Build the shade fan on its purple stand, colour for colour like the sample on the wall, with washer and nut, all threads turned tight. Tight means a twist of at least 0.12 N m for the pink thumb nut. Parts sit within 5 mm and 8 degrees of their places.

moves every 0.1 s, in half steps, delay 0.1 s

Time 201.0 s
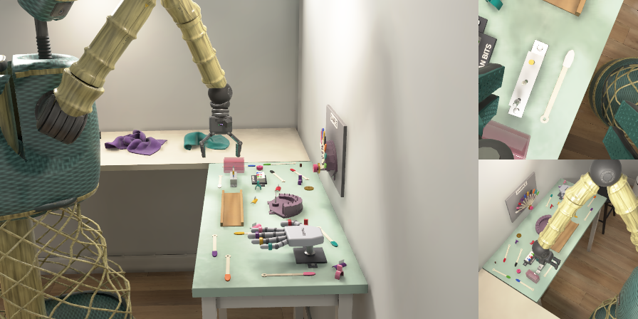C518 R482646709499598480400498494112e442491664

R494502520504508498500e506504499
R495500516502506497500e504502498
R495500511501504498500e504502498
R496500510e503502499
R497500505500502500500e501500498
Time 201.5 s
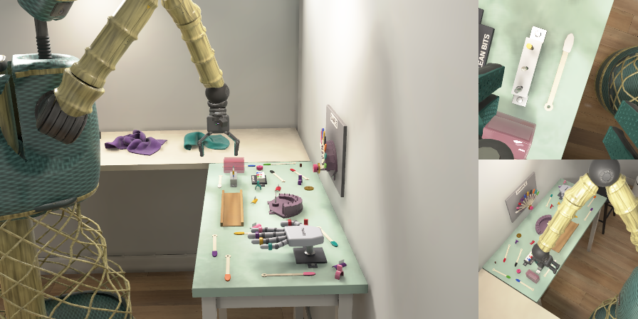C518 R480646713500598482400500500112e443492664

R499500502e501500498
Re501500498
hold
hold
R500500500500500500460
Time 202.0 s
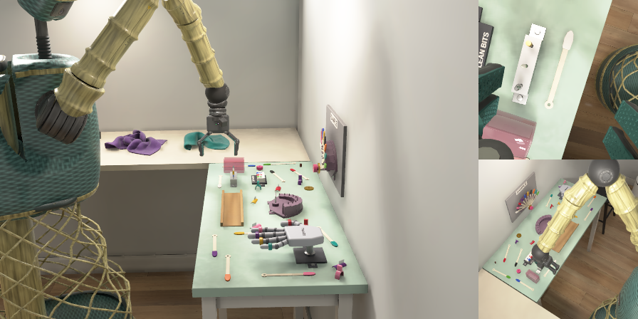C518 R480646714500598482400500501112e443492663

R498500499500500500460e492496509
R498500499500500500460e489494514
R499500502500500500460e494494510
R500500500500500500460
R500500500500500500460
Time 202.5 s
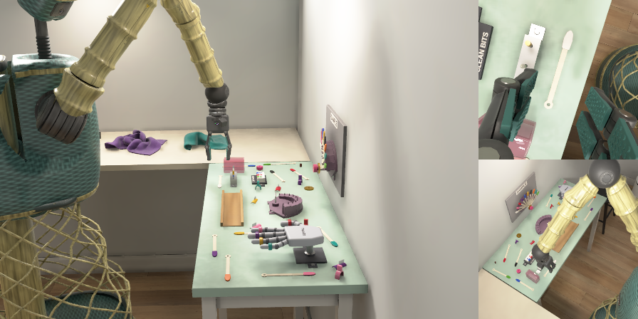C518 R480646713500598482400500501036e442491666

R500500500500500500479
hold
hold
Re493496507
R501502498e489494514
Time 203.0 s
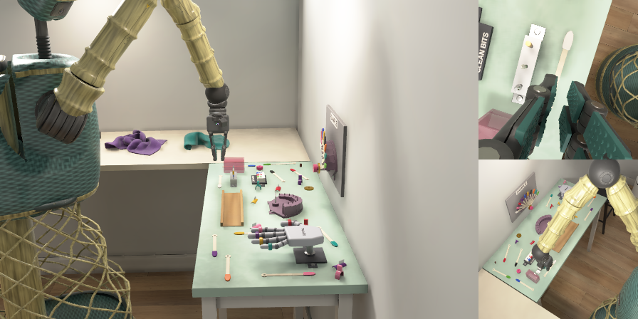C518 R480646713500598482400500501015e441491666

R499502497e488494519
R500504496e490494520
R503506492e491496518
R504516490e497502520
R501540494
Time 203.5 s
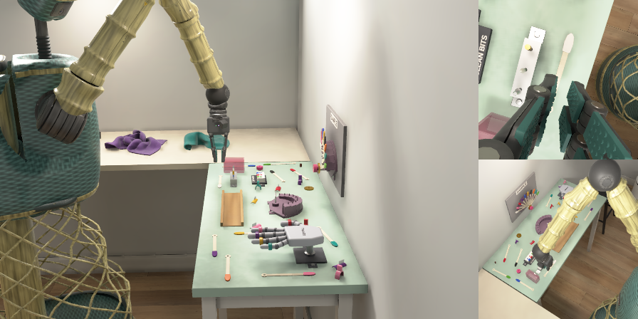C518 R481648712500598482400500501015e439491671

R499564497
R500568500e523532557
R500556500e513526558
R500538500e507520542
R498526499
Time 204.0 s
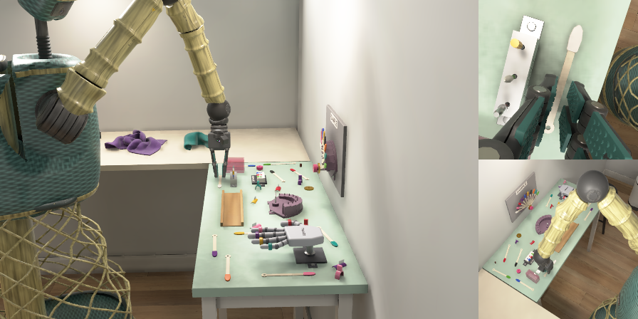C518 R481663711500598482400500501015e444498684

R500518500
R498518499500502500492
hold
hold
R500518500498500499497
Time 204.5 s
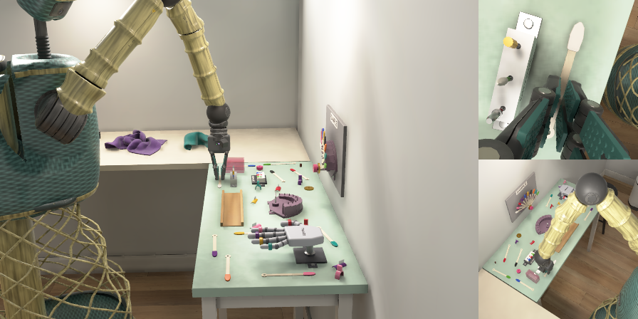C518 R481664711500599483400500501008e445499684

hold
R500516500497500501500
hold
hold
R500500500
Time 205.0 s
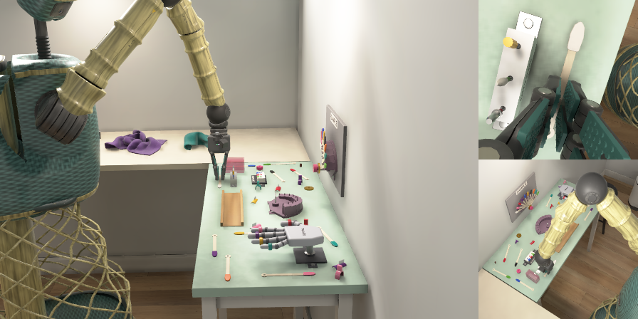C518 R481664711500599484400500501008e444499684

R501480498
R505440496497496501500e473464464
R510408487498486499500e465450431
R535422458500458500500
R561454429500428500500
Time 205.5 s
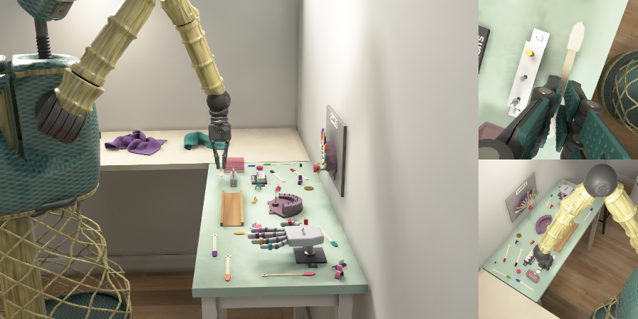C518 R484649707503599483401500487008e439491671

R575482417500408500500e527504373
R571494420498400499500e534518363
R567498424498398499500
R563500429498398499500
R559500433498402499500e523548347
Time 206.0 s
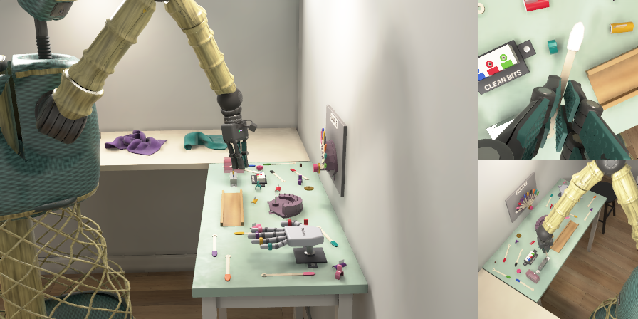C518 R503647686515599491449500414008e446496634

R553500439500408500500e519560342
R550500442500412500500e512566352
R548500445498418499500e506570367
R546500449498422499500e500576375
R545500448500424500500e498580383
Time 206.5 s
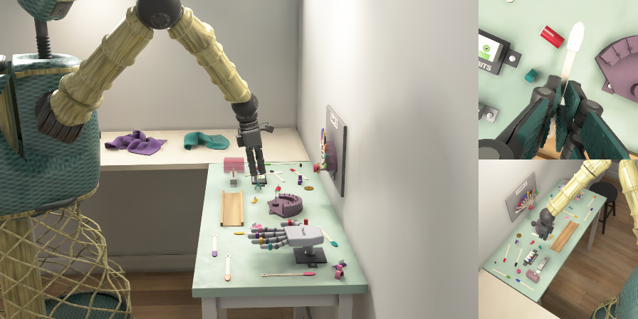C518 R516647671516599505526500404008e449514595

R546500446500424500500e496582394
R548500445501424498500e495582407
R549500444499426497500e495582421
R548498445498432499500e497574437
R543502449498444499500
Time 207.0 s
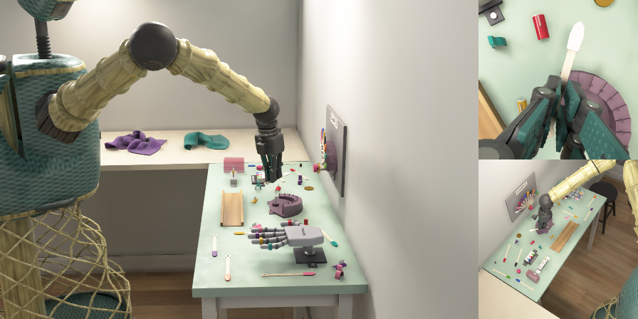C518 R529647656510598514581500442008e448536571

R535504458500458500500
R520506475500474500500
R509504489498486499500
R504502498
hold
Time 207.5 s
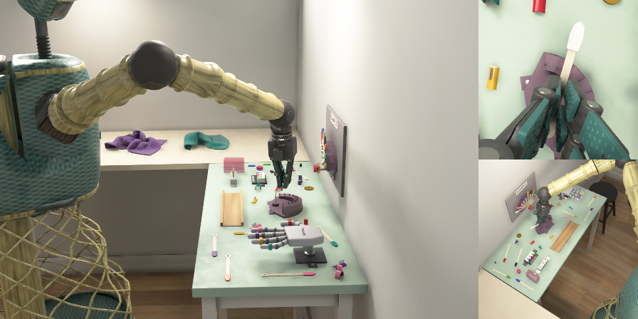C518 R535648649506599516593500462008e449543567

hold
hold
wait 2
R498498503
hold
hold
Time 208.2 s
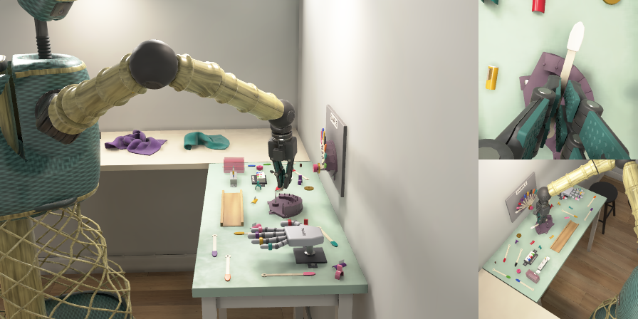C518 R535648649507599516592500462008e449542568

hold
R487504509
R479510515
R480510513
R485508509
R492506505
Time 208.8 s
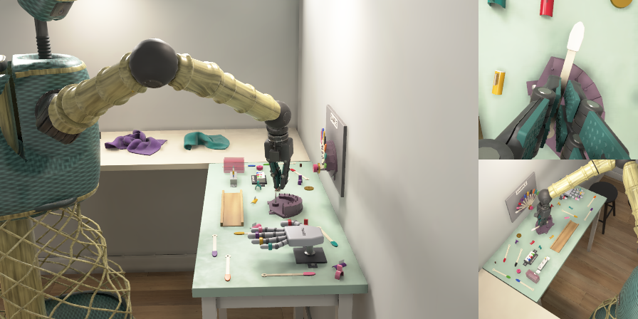C518 R531650652507599516592500462008e449542568

R499506502
hold
R500502500
hold
R498502499
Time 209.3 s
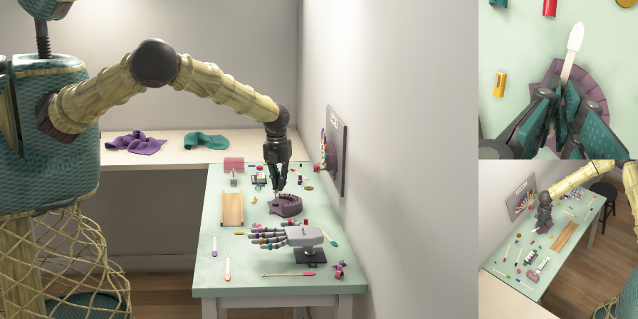C518 R531651652507599516592500462008e449542568

R497502501
R497502505
R499500506
R501500506
hold
